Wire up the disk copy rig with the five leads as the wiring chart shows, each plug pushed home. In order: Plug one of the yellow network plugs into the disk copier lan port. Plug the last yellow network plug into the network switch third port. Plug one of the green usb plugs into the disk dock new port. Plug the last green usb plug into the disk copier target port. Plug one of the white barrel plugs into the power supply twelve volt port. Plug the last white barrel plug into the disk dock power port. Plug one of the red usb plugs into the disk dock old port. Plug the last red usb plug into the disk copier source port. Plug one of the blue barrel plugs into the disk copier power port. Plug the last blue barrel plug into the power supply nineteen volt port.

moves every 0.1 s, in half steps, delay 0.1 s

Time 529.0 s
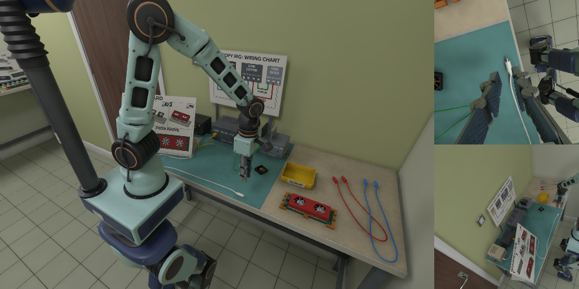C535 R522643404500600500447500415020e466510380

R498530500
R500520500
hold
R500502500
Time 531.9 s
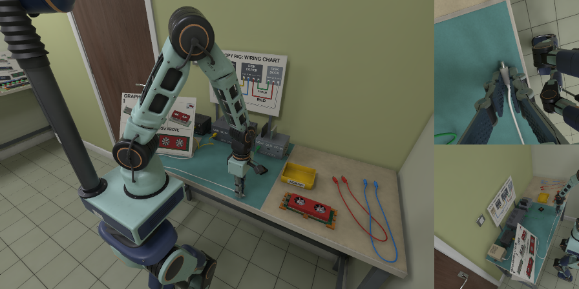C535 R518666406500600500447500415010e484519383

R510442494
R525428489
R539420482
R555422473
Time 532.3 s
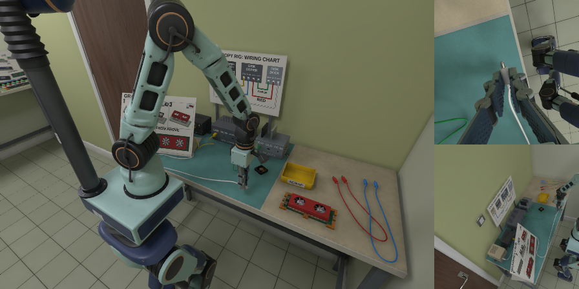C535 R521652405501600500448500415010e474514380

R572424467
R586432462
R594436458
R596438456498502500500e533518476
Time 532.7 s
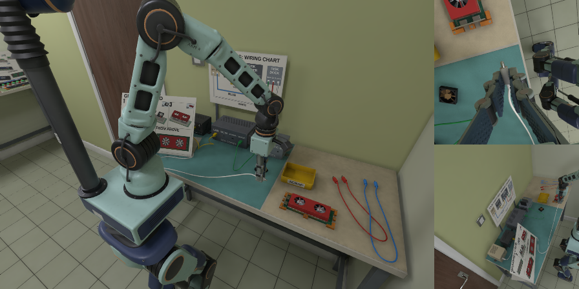C535 R537636398500600501448501415010e470512377

R596436456
R596440456
R594442462500498500500
R581454478500490500500
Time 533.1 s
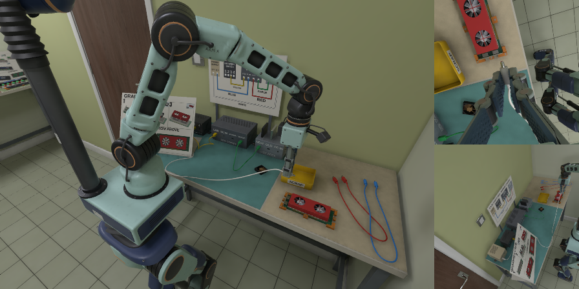C535 R558622388500600500447500415010e478516372

R566470497500482498500
R547490522498472498500
R528508547498462498500
R508528574500450498500e524516507
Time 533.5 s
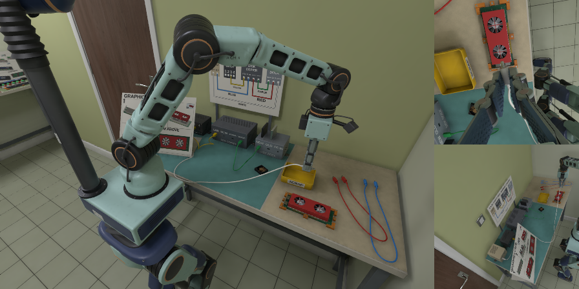C535 R570617390499600500462500407010e488523371

R494542592500440498500e524516511
R485550599500436498500e525516519
R483552607500434498500e529520523
R481554609500434500500
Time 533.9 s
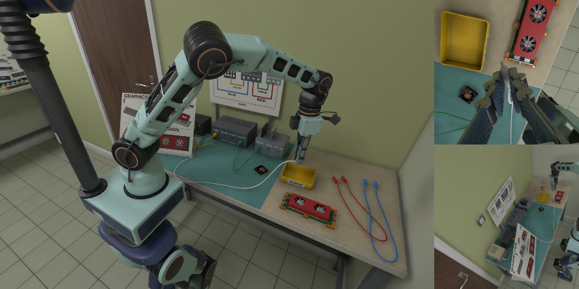C535 R569626410500600500506500400010e493526374

R481554607502434500500
R483554609502434500500
R483554605500436498500
R485554601500440498500
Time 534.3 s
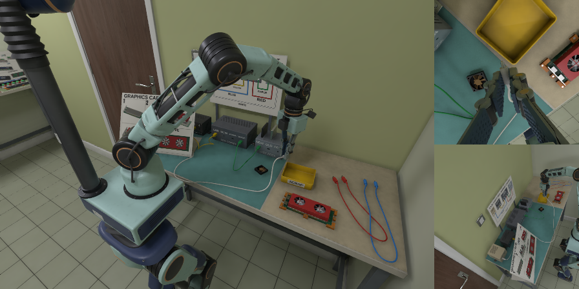C535 R565638433500600500554500416010e501533381

R488552594502446498500
R494552582502456500500
R499550570502466500500e534550536
R504544552500478498500e527542527
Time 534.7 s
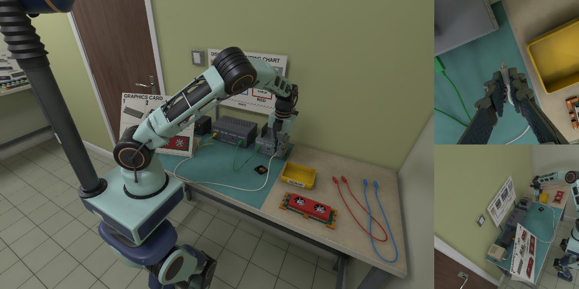C535 R563650452500600500581501441010e509542391

R506534534500488498500e517532523
R507524522
R507516512
hold
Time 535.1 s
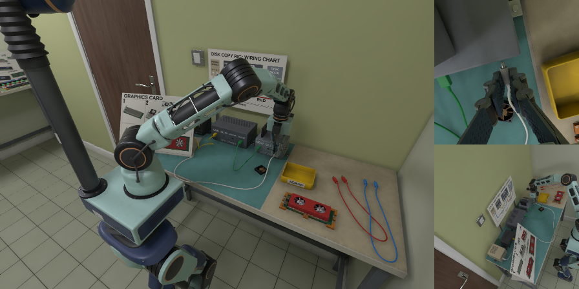C535 R564657460500600500586500448010e514550397

hold
hold
hold
R502502500500498500500
R504502502
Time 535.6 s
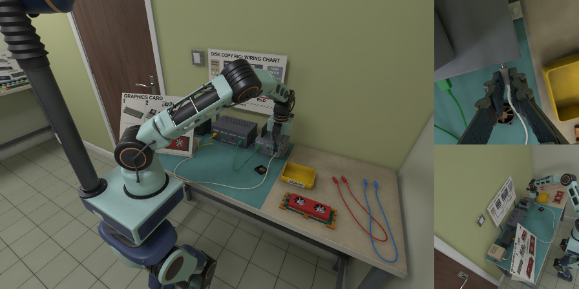C535 R565657460500600500585500448010e514551397

R506502506
R506502508
R508502510
R509500512
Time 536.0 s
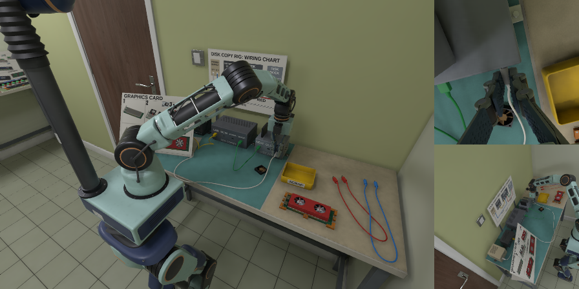C535 R566658461500600500586500449010e515552398

R511502519
R513502521
R513502521
R513502521
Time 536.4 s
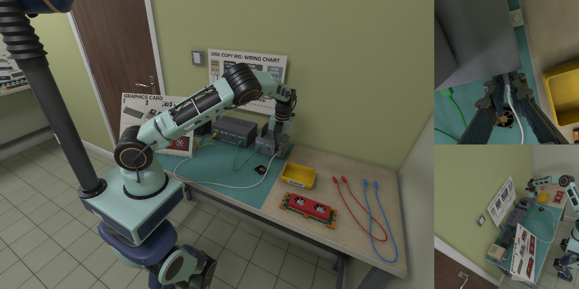C535 R567657462499600499586500449010e515554401

hold
R508502510
R502502504
R498502496
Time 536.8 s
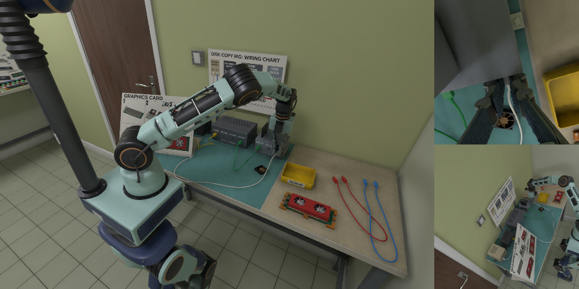C535 R567657463499600499586500449010e515555401

R496502496
hold
hold
R500500500500500500513
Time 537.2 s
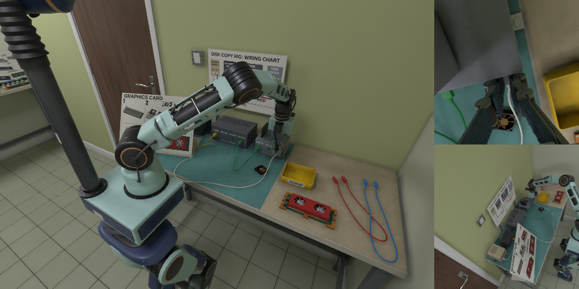C535 R567657463501600501586500449010e515553400

R502500502
hold
R502498500
R498482498
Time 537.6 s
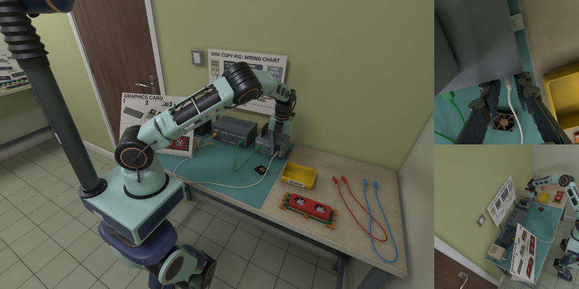C535 R567657463501600501586500449023e515553400

R496464496
R498462494
R502468492
R511464488
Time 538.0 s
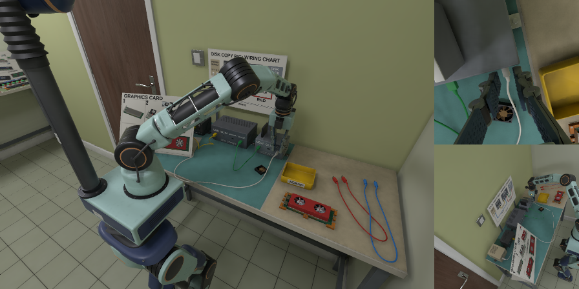C535 R567651462501600501586500449023e513550399

R515454483
R515452479e497490482
R517454479
R517466481
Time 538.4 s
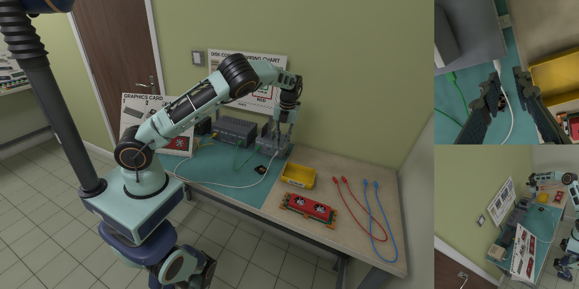C535 R570641458501600501586500449023e512547396

R513476487
R506488492
hold
hold
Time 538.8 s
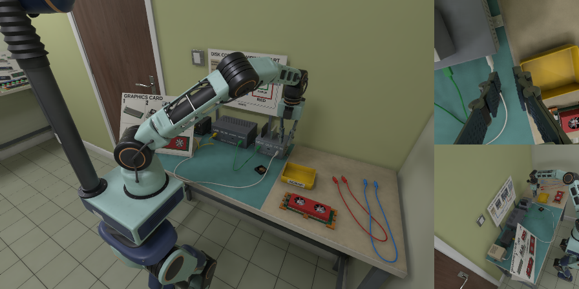C535 R572637456501600501586500449023e511546394

hold
B500498500
B500494500
B500490500
B500487500
B500484500
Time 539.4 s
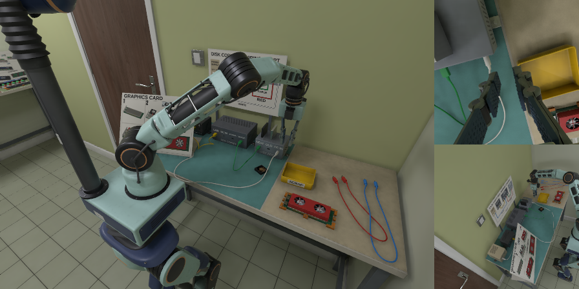C535 R574637455501600501586500449023e513546393

B500480500
B500477500
B500474500
B500472500
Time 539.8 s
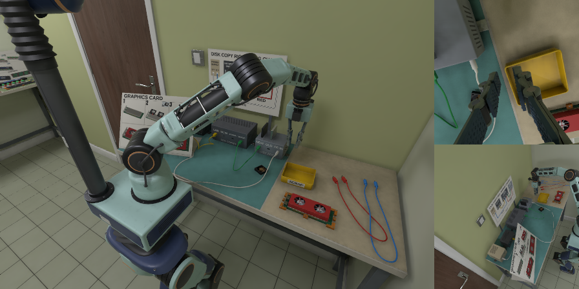C535 R581637450501600501586500449023e520546389

B500469500
B499466500
B499464500
B500464500
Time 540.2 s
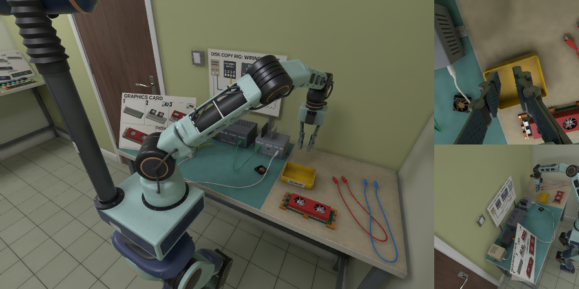C535 R592637443501600501586500449023e531546382

R500500500 B500462500
B500462500
B500462500
B500461500
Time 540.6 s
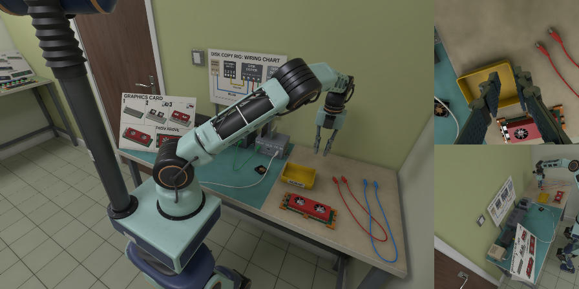C535 R606637435501600501586500449023e545546373

B500462500
B500462500
B500464500
B500465500
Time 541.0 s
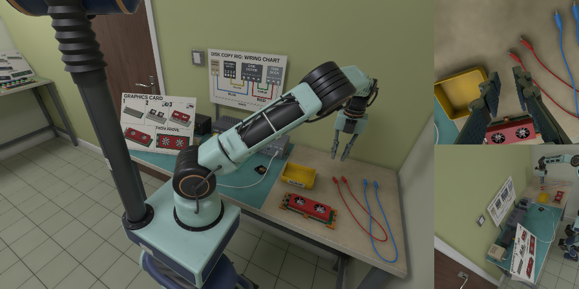C535 R620637426501600501586500449023e559546364

B499467500
B499469500
B500471500
B500474500
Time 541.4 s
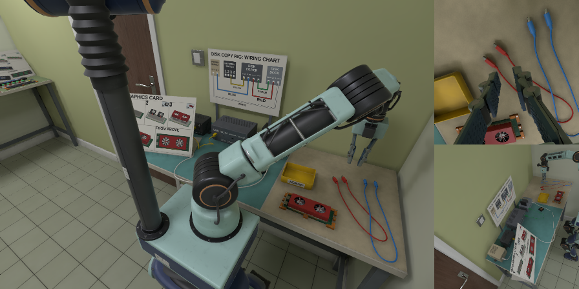C535 R632637418501600501586500449023e572546356

B500477500
B500480500
B500484500
B500488500
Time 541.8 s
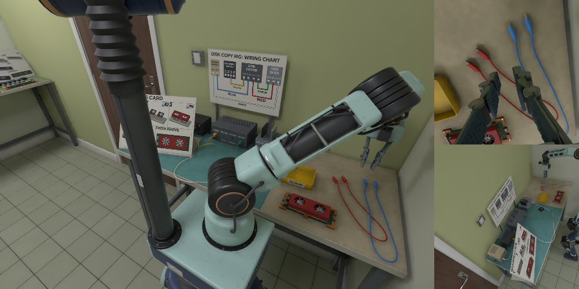C535 R641637412501600501586500449023e580546351

B500491500
B500494500
hold
hold
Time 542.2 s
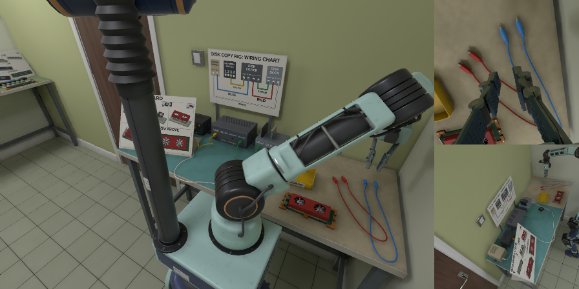C535 R645637410501600501586500449023e584546349

hold
hold
hold
R504506506500498500500
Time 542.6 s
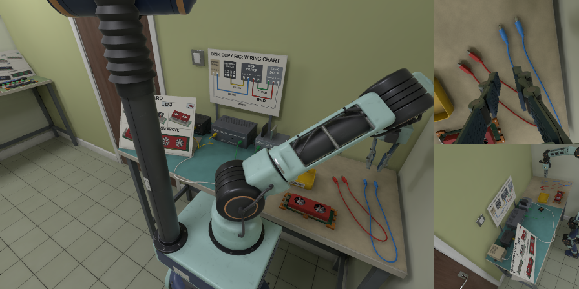C535 R645637410501600501586500449023e584546349

R509512514500496500497
R517522523500494500500
R523528531498492500500
R526534537498490500500
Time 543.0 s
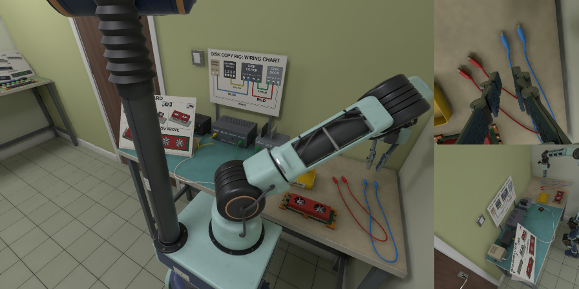C535 R647640414501600501588500452020e586549351

R528538541500488500500
R528536539500490500500
R526532535500492500500
R519524527500492500500
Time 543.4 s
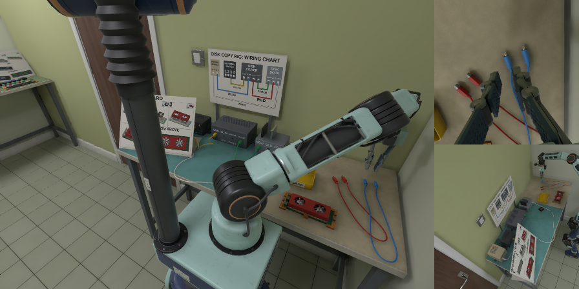C535 R653648422499600500591501459020e590562362

R513516517500494498500
R508506506
hold
R500500500
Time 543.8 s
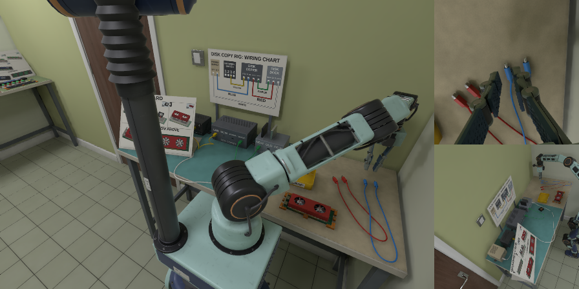C535 R656651425500600500592500462020e590569368

R500500500
hold
hold
R498508498
R496518494
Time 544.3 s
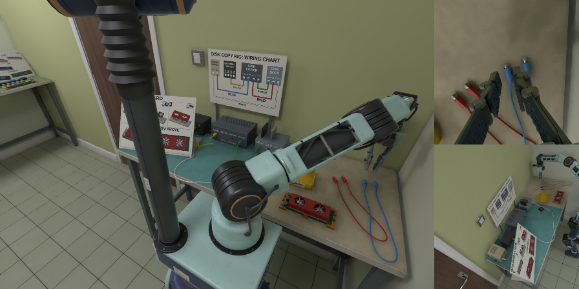C535 R656651425500600500592500462020e590568367

R495530486498498500500
R493540484500496500500
R491548484500496500500
R493548484500496500500
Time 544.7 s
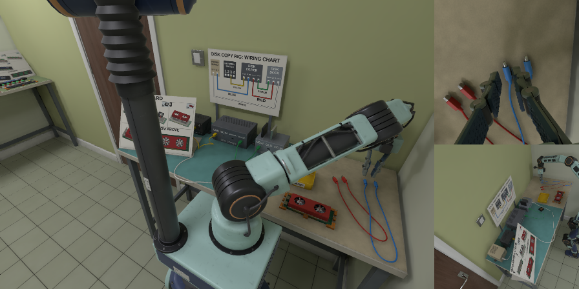C535 R654658423500600500593500464020e591568365

R494540490e509514486
R496532494
R498520496
R498512500
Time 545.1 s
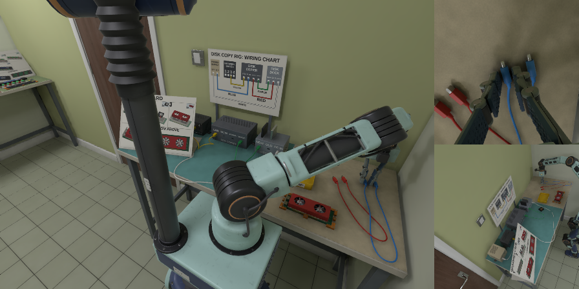C535 R653666420500600500594500465020e593571362

hold
R500504500500500500480
hold
hold
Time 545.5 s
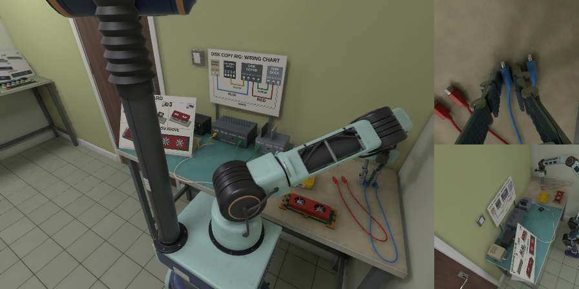C535 R653667420500600500594500465018e593571362

hold
hold
hold
hold
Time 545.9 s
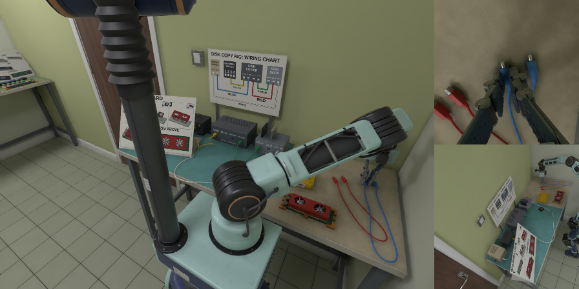C535 R653667420500600500594500465010e593571362

hold
R500492498
R498480498
R496464496500498500500
R494452494
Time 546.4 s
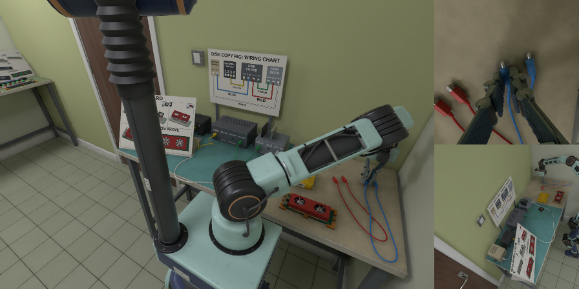C535 R653664420500600500594500465010e593569361

R490442494500496502500
R484438497500494502500
R474442509500490500500
R463452520500486500500
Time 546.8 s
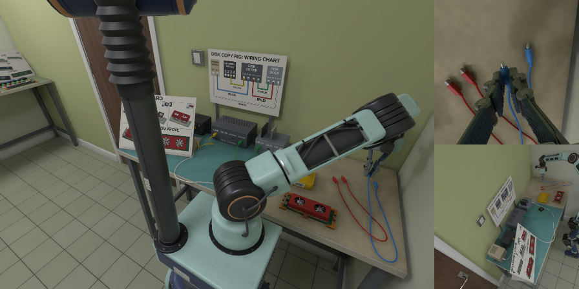C535 R650652419500600500595500469010e590562359

R452468532498482502500e488476503
R444482541498478502500
R436494547500476500500
R436502551500476500500
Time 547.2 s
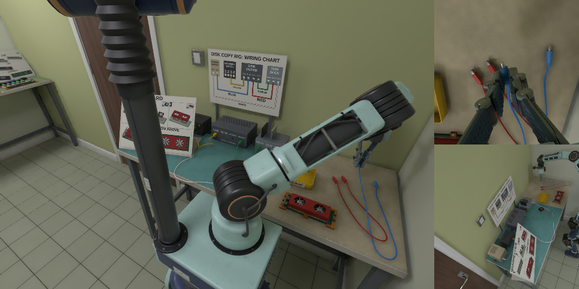C535 R639646427500600500599500483010e587555359

R446514547500480502500
R456526546500482502500
R468538539500486500500
R476546535502490500500
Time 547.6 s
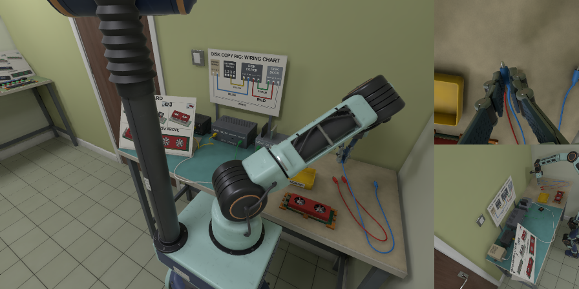C535 R628650437500600499600500498010e585553364

R488554531502494500500e511536521
R497556526500496500500
R499550522
R499542518502498500500
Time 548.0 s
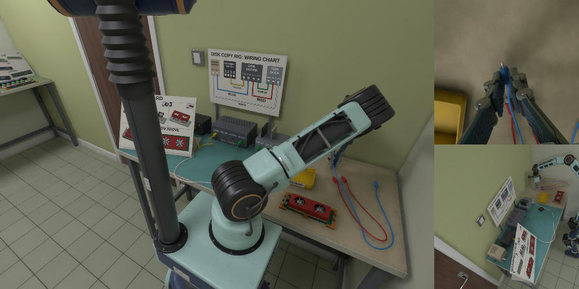C535 R626661443499600499600501502010e587561370

R499528512
R500518506
R500508504500500498500
hold
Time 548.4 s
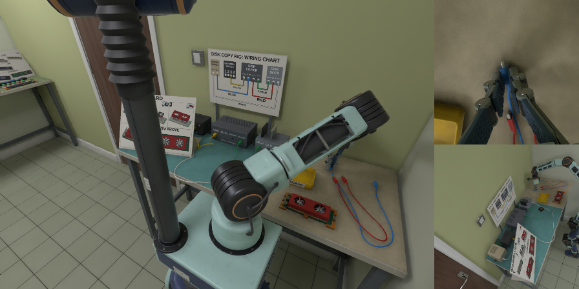C535 R626667445499600500600501503010e587565373

hold
hold
R504496500
R508490502
R514488507500506500500
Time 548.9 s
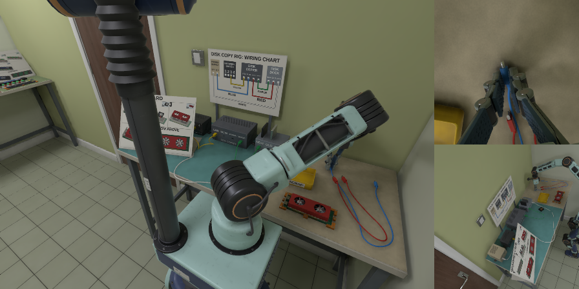C535 R626667445500600500600500503010e587565373

R518490509500512500500
R520500509500516500500
R518508509500518500500
R510512506500512500500
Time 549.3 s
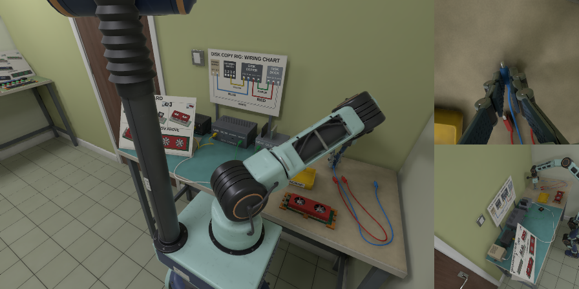C535 R630665447500600500600500495010e587567375

R504510502500504500514
R502506500
hold
hold
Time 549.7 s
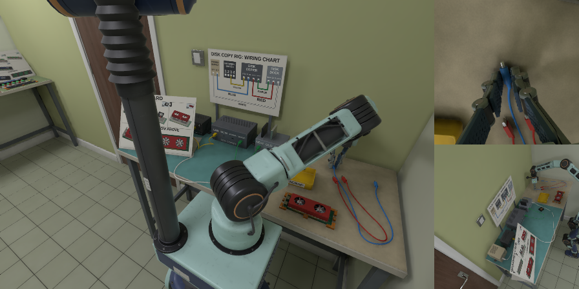C535 R631667448499600500599500490021e587570377

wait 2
R500498500
R500486500
R498472500
R498466500
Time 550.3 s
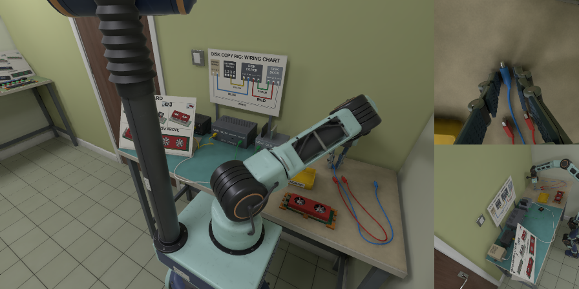C535 R631666448500600500599500490024e587569377

R500466500
R500476496500500496500
R497484488500498492493
R493484476499494484500e492450468
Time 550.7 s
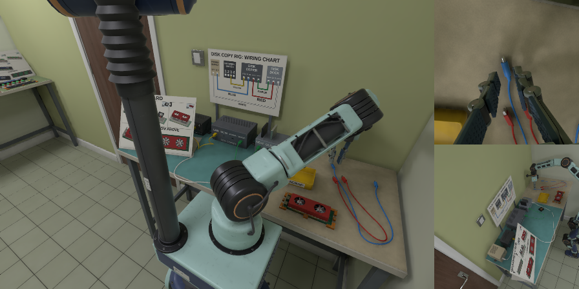C535 R631659447501600500599499490024e586564376

R488482463499490476500e482428459
R482478455500488468500e466410458
R480478451500488466500e454408466
R480480451500488468500e449418476
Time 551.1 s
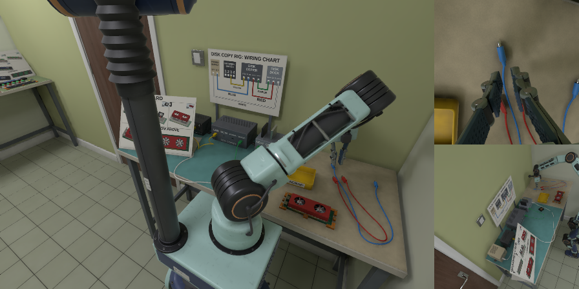C535 R628656440518598500598482496017e581550368

R480486453497488472500e449432486
R484490465497492478500e458454494
R489494479499494486500e472472499
R496498490
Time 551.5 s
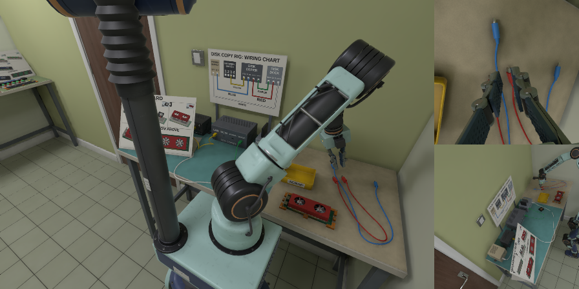C535 R625652430539592502592461504017e571535364

hold
R500500500
hold
hold
